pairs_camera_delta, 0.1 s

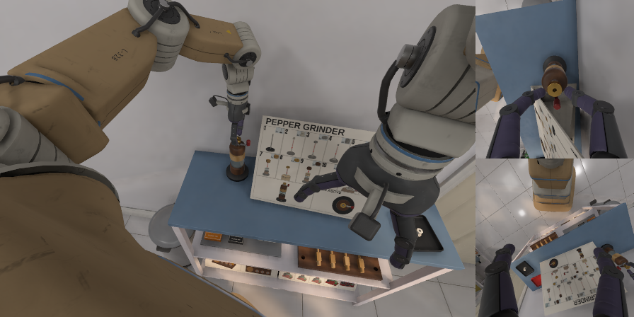R 155 95 325, 0 65 76, -75 -50 43, 126, tips 0 -74 146, 0 74 147. L 0 -72 744, 0 65 76, 25 -73 63, 30, tips 0 24 146, 0 -23 146. Base. Head 41 49. Camera 714, 0 -65 -76

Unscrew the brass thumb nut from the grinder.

R: position x=+0 y=-1 z=-1 rotation rx=+0.1 ry=+0.0 rz=+0.1 | L: position x=-1 y=+1 z=+1 rotation rx=-0.1 ry=+19.4 rz=+22.4 grip=+1 thumb thumb_x=+0 thumb_y=-1 thumb_z=+0 index index_x=+0 index_y=+0 index_z=+0
